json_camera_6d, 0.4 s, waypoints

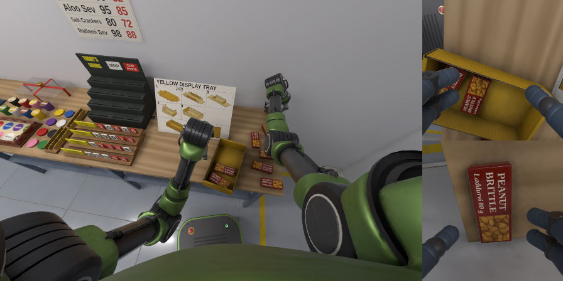R 383 -184 949, 3 37 93, -99 -14 9, 66, tips 0 -42 145, 12 41 147, -12 41 147. L -31 34 686, 0 53 85, 9 -85 52, 64, tips 0 41 145, 12 -40 147, -12 -40 146. Base. Camera 769, 0 -53 -85
{"right": {"position": [0.383, -0.184, 0.949], "rotation": [-0.164, 0.918, -0.361, -0.986, -0.143, 0.085], "gripper": 0.066, "thumb": [0.000, -0.042, 0.145], "index": [0.012, 0.041, 0.147], "middle": [-0.012, 0.041, 0.147]}, "left": {"position": [-0.031, 0.034, 0.686], "rotation": [-0.996, -0.076, 0.051, 0.091, -0.846, 0.525], "gripper": 0.064, "thumb": [0.000, 0.041, 0.145], "index": [0.012, -0.040, 0.147], "middle": [-0.012, -0.040, 0.146]}, "base": [0.000, 0.000, 0.000]}

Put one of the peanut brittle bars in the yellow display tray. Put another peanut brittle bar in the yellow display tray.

{"right": {"position": [0.381, -0.163, 0.983], "rotation": [-0.164, 0.918, -0.362, -0.986, -0.143, 0.085], "gripper": 0.049, "thumb": [0.000, -0.033, 0.145], "index": [0.012, 0.033, 0.147], "middle": [-0.012, 0.032, 0.147]}, "left": {"position": [-0.031, 0.035, 0.686], "rotation": [-0.996, -0.075, 0.052, 0.091, -0.846, 0.525], "gripper": 0.065, "thumb": [0.000, 0.041, 0.145], "index": [0.012, -0.041, 0.147], "middle": [-0.012, -0.041, 0.146]}, "base": [0.000, 0.000, 0.000]}
